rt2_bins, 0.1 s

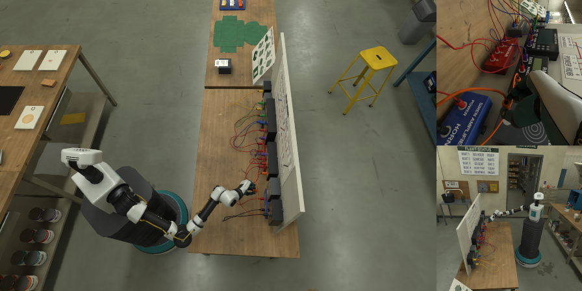R 560 -585 205, 45 -61 -65, 80 60 0, 4, tips 16 33 124, 16 59 125, 7 45 62, -10 43 55, -22 42 50. Base. Camera 159 -759 1562, 31 35 -88, 68 -73 -5

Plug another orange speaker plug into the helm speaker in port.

0 132 123 127 128 128 128 255 128 127 129 128 128 128 128 128 128 128 128 128 128 128 128 128 128 128
